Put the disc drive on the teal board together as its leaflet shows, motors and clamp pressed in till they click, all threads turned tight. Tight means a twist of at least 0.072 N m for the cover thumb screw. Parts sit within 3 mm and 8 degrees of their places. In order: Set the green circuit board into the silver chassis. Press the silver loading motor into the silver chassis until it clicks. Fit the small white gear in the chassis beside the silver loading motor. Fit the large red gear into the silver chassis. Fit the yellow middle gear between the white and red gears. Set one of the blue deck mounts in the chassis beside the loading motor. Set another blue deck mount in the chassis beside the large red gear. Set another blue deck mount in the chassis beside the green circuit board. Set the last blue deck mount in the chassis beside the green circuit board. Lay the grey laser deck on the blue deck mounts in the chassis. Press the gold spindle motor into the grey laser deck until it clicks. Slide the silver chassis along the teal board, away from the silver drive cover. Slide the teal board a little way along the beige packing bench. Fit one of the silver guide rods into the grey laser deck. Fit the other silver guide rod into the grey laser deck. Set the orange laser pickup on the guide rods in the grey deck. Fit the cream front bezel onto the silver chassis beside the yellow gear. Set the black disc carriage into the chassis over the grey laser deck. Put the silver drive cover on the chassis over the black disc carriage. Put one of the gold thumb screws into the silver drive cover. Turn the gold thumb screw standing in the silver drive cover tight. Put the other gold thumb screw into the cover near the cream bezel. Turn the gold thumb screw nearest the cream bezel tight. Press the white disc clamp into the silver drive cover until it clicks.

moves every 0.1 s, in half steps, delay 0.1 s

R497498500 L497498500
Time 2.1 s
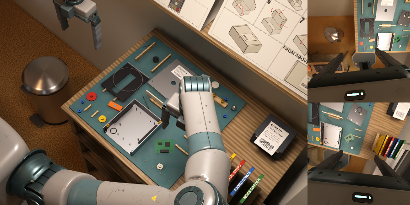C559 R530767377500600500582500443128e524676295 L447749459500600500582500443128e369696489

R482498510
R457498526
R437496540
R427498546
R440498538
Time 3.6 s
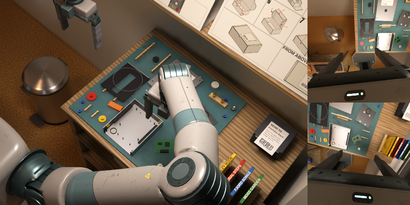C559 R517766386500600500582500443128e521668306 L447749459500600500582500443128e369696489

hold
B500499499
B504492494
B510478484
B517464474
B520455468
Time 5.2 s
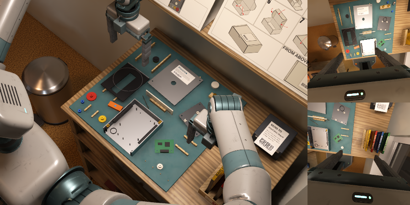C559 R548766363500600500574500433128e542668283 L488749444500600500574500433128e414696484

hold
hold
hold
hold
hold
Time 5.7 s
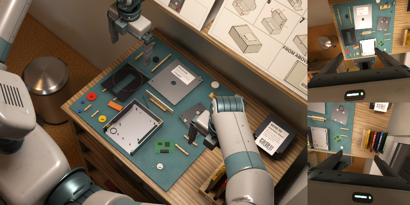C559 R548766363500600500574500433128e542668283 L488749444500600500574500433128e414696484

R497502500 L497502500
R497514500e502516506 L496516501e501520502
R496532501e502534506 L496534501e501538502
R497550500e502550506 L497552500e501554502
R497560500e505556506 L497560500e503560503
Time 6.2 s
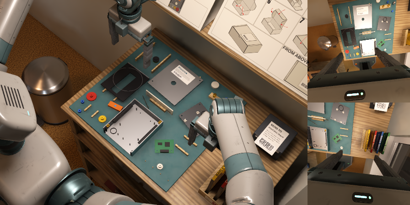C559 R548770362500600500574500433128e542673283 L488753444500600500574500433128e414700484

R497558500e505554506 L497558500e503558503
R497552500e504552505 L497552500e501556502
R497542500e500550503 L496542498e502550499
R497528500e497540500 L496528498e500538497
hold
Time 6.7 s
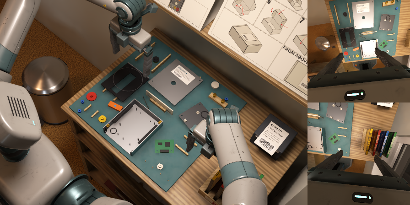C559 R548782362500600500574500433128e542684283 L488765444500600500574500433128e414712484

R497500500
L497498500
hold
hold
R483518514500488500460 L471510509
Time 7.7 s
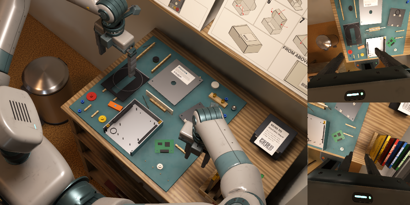C559 R539796373500600499590499456041e550689298 L471772450500600500574500433128e397717491

R431588567503444500500e553566615 L378542538
R431588567503444500500e543566621 L379542540500498500500
R432588568501448502500e534566626 L379544540
R432586565501456502500e522564628 L383542539
R443578556501470502500e511550614 L399542533
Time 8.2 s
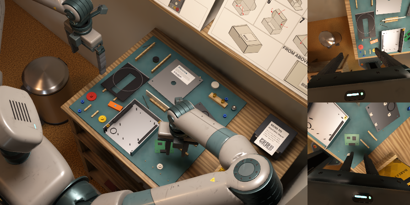C559 R524815387501600499600499494041e559703325 L445782459501600500575499434128e369727496

R457566542e507546589 L420538523
R475542524e507536552 L452526512
R489520509
hold
L500498497
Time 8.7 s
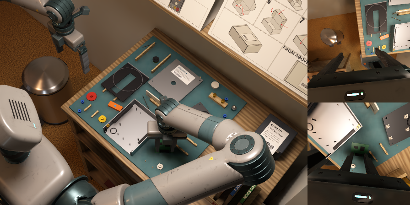C559 R519824393500600499600500501041e560709336 L435787463501600500575500434128e357732496

hold
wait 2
R500500497
R502500496 L499496496
hold
hold
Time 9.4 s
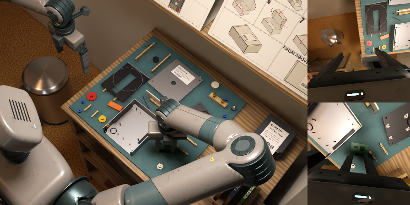C559 R519824393500600500600500501041e560709336 L435787463500600500575500434128e357732496

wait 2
R498500501
R497500503502500499500
R497502503
R498504501
R499508498
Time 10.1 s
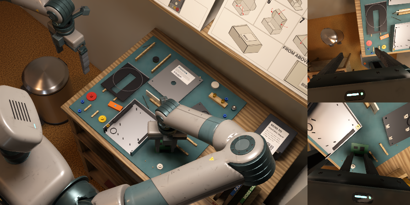C559 R519825394501600500600499500041e560710337 L435787463500600500575500434128e357732496

R499508498e507516502
R499510498
R500508497
hold
R499502498
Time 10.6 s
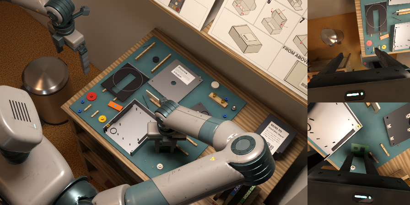C559 R519827394501600500600499500041e561712337 L435787463500600500575500434128e357732496

R499500498
hold
hold
R499498498500500500460
hold
hold
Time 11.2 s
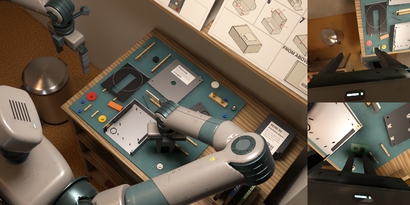C559 R518827394501600500600499500031e561712338 L435787463500600500575500434128e357732496

hold
R502486499
R502462499
R503432497
R506406498e490452451
R514390498e488454442
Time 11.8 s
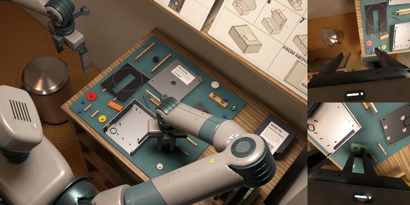C559 R519818394501600500600499501031e559706333 L435787463500600500575500434128e357732496

R523384499e488454437
R528382499e486460441
R531382500
R530392501
R524408501
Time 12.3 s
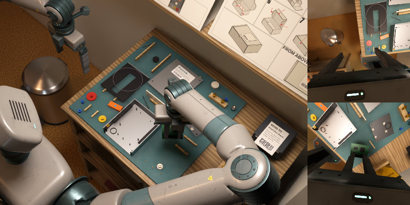C559 R525793394500600500600500500031e556697319 L435787463500600500575500434128e357732496

R517436499500500500500
R509464498
hold
hold
hold
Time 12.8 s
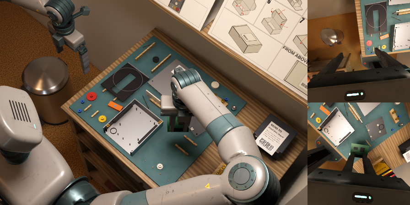C559 R527784394500600500600500500031e554694316 L435787463500600500575500434128e357732496

hold
R500500494 L503498497 B500500501
R504500492500502500500 L507498496500502500500 B500500503
R507500486 L515498496 B500501506
R510498481500504500500 L519498494500504500500 B499502509
R512498477500506500500 L523500493500506500500 B499502511
R514496473500506500500 L528500490500506500500 B499502512
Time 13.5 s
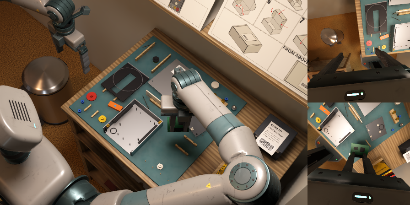C559 R527785394500600500600500501031e555695317 L434787463500600500575500434128e357731495

R517498467500508500500 L535498489500508500500 B499502514
R521500463500508500500e512516461 L541498489500508500500 B499503517
R523500459499508498500e513518457 L545498488500508500500 B499503519
R523498457499510498500 L546500487500510500500 B498503520
R526498454499510498500 L551500486500510500500e559490505 B498503521
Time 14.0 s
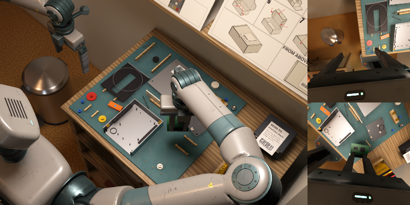C559 R527785395500600500600500501031e557698317 L434787463500600500575500434128e356730494

R528496450500512500500 L554498483502512499500e561488504 B498504522
R528498447500510500500 L557496483502512499500 B499504523
R530500446500512500500 L558498485502512499500 B498504524
R531498447500512500500 L559498486499510498500 B498504524
R530498446499512498500 L560498484499512498500 B498504524
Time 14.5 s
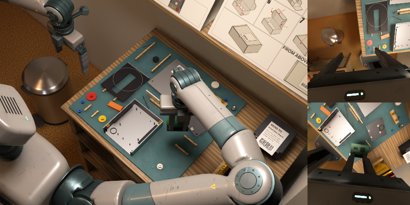C559 R527785395500600501600500501031e559703317 L434787463500600500575500434128e354728491

R530496446499512498500 L560498484499512498500 B499504524
R528498447499512498500 L560500484502512499500 B499504524
R530498449500512500500 L558500485502510499500e564494501 B498504523
R528498450500510500500 L555498485502510499500e562492499 B498503522
R525498450500510500500 L551498486500510500500e555494500 B498503521
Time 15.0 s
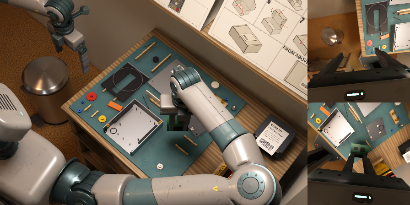C559 R527785395500600500600500500031e561710316 L434787463500600500575500434128e353727488

R524498454499510498500 L548498485500510500500 B499503520
R523500459499510498500 L545500488500510500500 B499503519
R520498465499508498500e512540461 L541498489500510500500 B499503517
R518498466500508500500e510540465 L535498491502508499500 B499503515
R514498470500506500500 L531498490502506499500 B499502512
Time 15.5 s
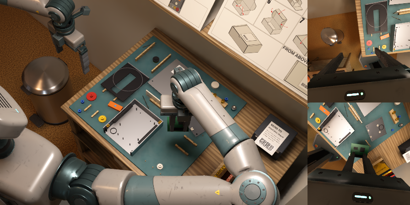C559 R527785395501600500600499501031e563719317 L434787463500600500575500434128e353726485

R512498474500506500500 L525498492 B499501510
R509498479 L520500493499504498500 B499501508
R505498485 L515498496 B500501506
R502496490 B500501504
L502498499500502500500
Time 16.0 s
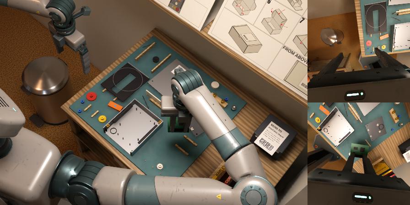C559 R528785394500600501600500500031e564723317 L435787462500600500575500434128e353726483

hold
R499498498500502500500 L499498498
hold
R497498500
hold
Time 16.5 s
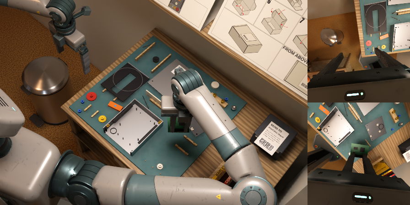C559 R528785394500600500600500500031e564723317 L435787463500600500574500433128e353726483

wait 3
R499498498
Re496488498
R500498497
hold
R499498498
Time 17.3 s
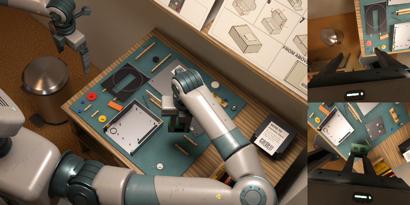C559 R528785394500600500600500500031e563722316 L435787463500600500574500433128e353727483

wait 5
R496496498
R494496500
hold
hold
hold
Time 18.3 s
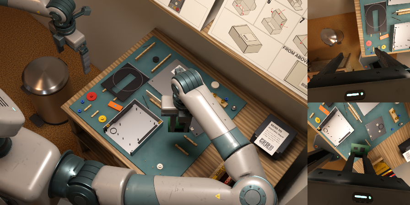C559 R528785394500600500600500500031e563721317 L435787463500600500574500433128e353727483

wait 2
R502498496
R508498491e499502490
R514498486e499506483
R523500481500498497500e499510474
R529502475500496497500e499520472
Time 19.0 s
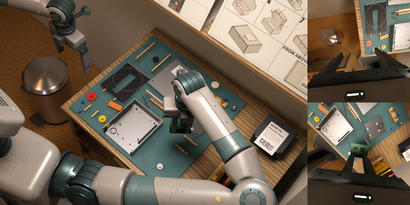C559 R530785392500600501600500500031e563723314 L435787463500600500574500433128e353727483

R534504472500496497500e500526466
R534506469500494497500e500532463
R535508467500494497500e500538466
R531510468499492498500e503544469
R528514471499490498500e502544472
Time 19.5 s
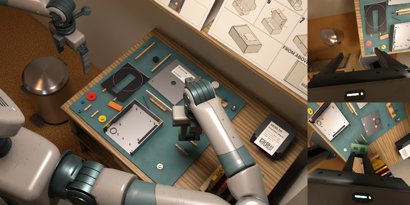C559 R538787386502600501600498504031e563732305 L435787463500600500574500433128e353727483

R525516474498488501500e502544477
R520516478498488501500e501540483
R517516483498488501500e502540487
R512516487498488501500e502534493
R508512491500490500500e502528499
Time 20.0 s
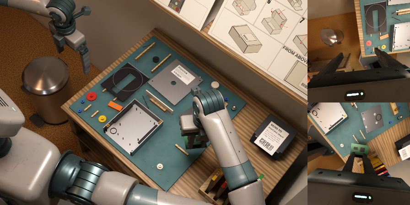C559 R543791381500600500599500513031e564743301 L435787463500600500574500433128e353727483

R505508493500492500500
R500506494
R499504496
R499500496499498498500
hold
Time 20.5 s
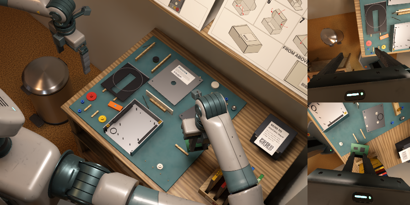C559 R544792381500600500599500517031e564748302 L435787463500600500574500433128e353726483

hold
hold
hold
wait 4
R497498497501500502500e499500498
R497500497
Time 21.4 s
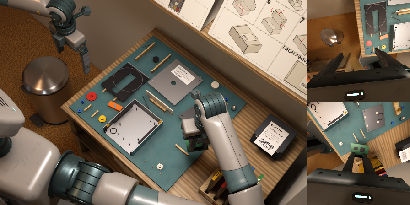C559 R544792381500600500598500517031e564746301 L435787463500600500574500433128e353726483

hold
R496500495e500502500
R496500495e500500497
Re500500497
R496500495501500502500e500502497
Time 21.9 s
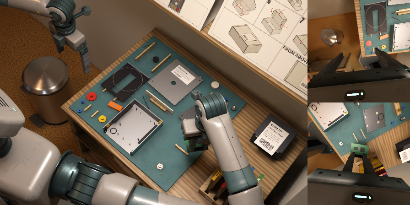C559 R543793381500600500598500517031e564748301 L435787463500600500574500433128e353726483

R496502495e500506500
R495502497e500510500
R496502498501500502500e504512505
R494502500e504514507
R494500500e504516507
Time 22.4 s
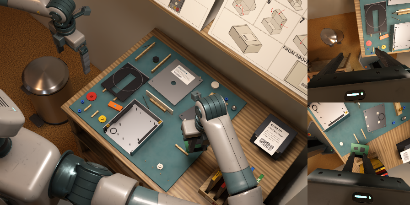C559 R543793380498600501598501517031e564748300 L435787463500600500574500433128e353727483

R493500501501498502500
R493500501
R491500502500498503500
R491500502500498503500
R493500504e503518513
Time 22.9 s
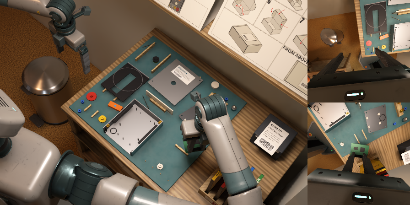C559 R542794381497600501598503518031e565751302 L435787463500600500574500433128e353727483

R493500504500496500500e503512510
R493498504e503508513 Le500498500
R491498505502496499500e504514515
R492496506502496499500e504508515 Le502502499
R492496506e503510516
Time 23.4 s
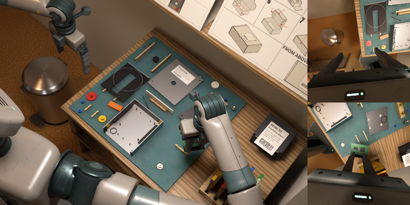C559 R541794382497600501598503521031e565752304 L435787463500600500574500433128e353726483

R494496505499496498500e504502515 Le502502499
R494496505e504502515
R494494505499496498500e504498515 Le502502499
R494494505e504500515
R495494504500496497500e502500514
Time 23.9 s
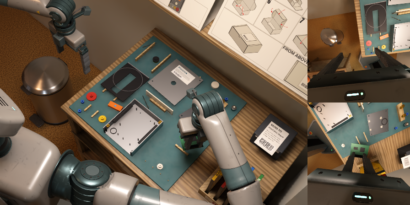C559 R540794384497600501597503523031e566752306 L435787463500600500574500433128e353726483

R495492504e502498514
Re502494512
R494494502499498498500
R496494501
R496494501500498497500e502492509 Le502502499
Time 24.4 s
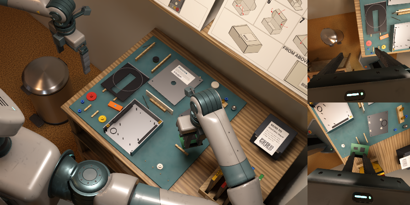C559 R539793384498600500597501525031e567752308 L435787463500600500574500433128e353726483

R497494503500498497500
hold
R497492500
R497494500
R497496500500498500500
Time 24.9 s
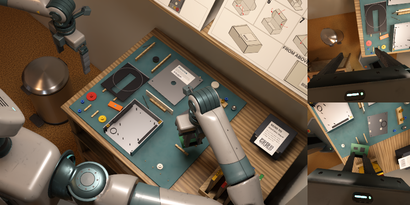C559 R539792385500600500597500526031e567751309 L435787463500600500574500433128e353726483

hold
hold
hold
R497496500 L496498498
R495498504 L493498501 B500500498
R494498508499498498500 L487498500500498500500 B500499496
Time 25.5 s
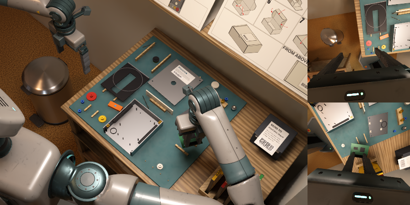C559 R539792385499600500596500527031e567751309 L435787463500600500574500433128e353726483

R490498513 L483498501500496500500 B501499493
R489498518500496500500 L479498502500496500500 B501499491
R487498524500494500500e504492533 L473500505500494500500 B501499488
R482496528500494500500 L464500507500494500500 B500498487
R479496534502492499500 L458498507500492500500 B501498485
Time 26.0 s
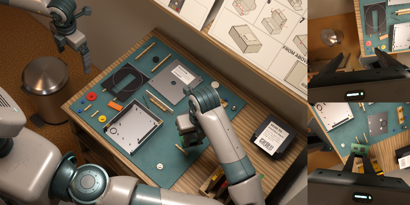C559 R540792385500600499596500526031e568750309 L436787463500600500574500433128e354726485

R477498538502492499500 L455498506500492500500 B501498483
R475498542500490500500 L452498509500492500500 B501497481
R475498545500490500500 L451500510500490500500 B501497480
R474498546501490502500 L445498510500490500500 B502497478
R472498550503490500500 L442498509500488500500 B502497477
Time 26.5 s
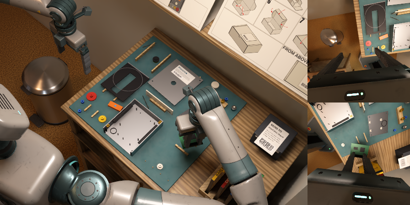C559 R540792384500600500597500526031e569749309 L436787462500600500574500433128e355727489

R470498554502490499500 L439498512500488500500 B501497477
R470498554500488500500 L439498512500488500500 B501497476
R467496554500488500500 L438498511500490500500 B501497476
R468498556500488500500 L438498511500488500500 B502497476
R468498556500488500500 L440500509500488500500e440502494 B502497476
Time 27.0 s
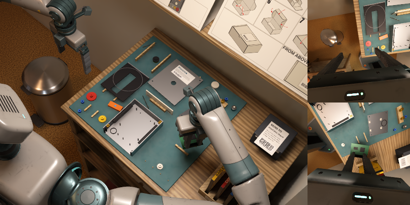C559 R540792384500600500597500526031e571748309 L436787462501600500574500433128e357729492

R470498554500488500500 L441500511500488500500 B501497476
R470498551502488499500 L441500511498490501500 B501497477
R472496547502490499500 L442498509500490500500 B501497478
R474498546502490499500e502490558 L445496510500490500500 B502497479
R476498546500490500500 L451498510501490502500 B501497481
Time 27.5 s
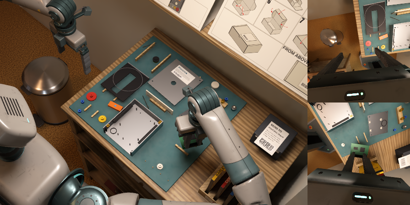C559 R539792384500600500597500526031e571747309 L436787462501600500574499433128e358730495

R478498542500492500500 L454498508501492502500 B501498483
R479498537501492502500 L458500507500492500500 B501498484
R480498532500494500500 L461498507500492500500 B501498485
R482498528500494500500 L468498506 B501498488
R488498523500494500500 L474498504498494501500 B501499491
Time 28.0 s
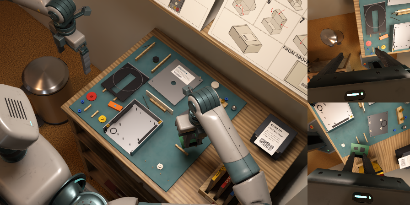C559 R539792385500600500597500526031e571746309 L436787463500600500574500433128e358731497

R489498518 L479498502 B500499493
R492498512 L483500501 B500499494
R494498505
L494498500
hold
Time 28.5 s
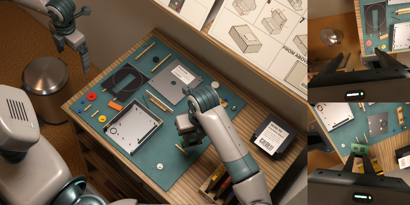C559 R539792385500600500597500526031e571746309 L435787463500600499574500433128e358732497

hold
hold
hold
Re498490501
Re498476494
Re495458488
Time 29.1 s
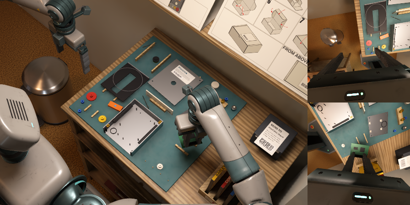C559 R539792385500600500596500526031e571744309 L435787463500600499574500433128e358732497

Re492448488
Re491444487
Re489444491
Re489446491
Re488446492
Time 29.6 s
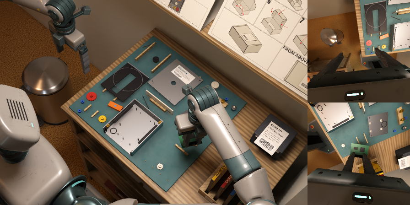C559 R539792385500600500597500526031e569732306 L435787463500600499574500433128e358732497

Re486446493
Re486450496
hold
hold
hold
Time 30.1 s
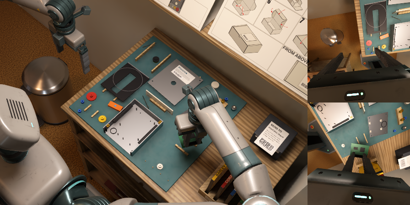C559 R539792385500600500596500526031e567723305 L435787463500600499574500433128e358732497

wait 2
R496498501
R482500516500494500500
R466502534500480500500
R449516554500446500500e499492579
R436530567500412500500e499502598
